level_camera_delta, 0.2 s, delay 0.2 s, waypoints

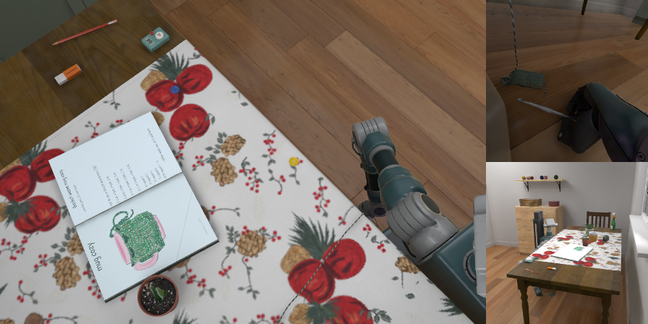R 289 1672 380, -7 90 -43, -98 0 17, 6, tips 17 32 106, 18 63 108, 7 44 74, -10 40 66, -21 39 60. Camera 1669, -4 92 38, 100 4 0

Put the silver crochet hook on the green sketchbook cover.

R500500500500499500494t500503500i500496500m500499499r500500499l500500500
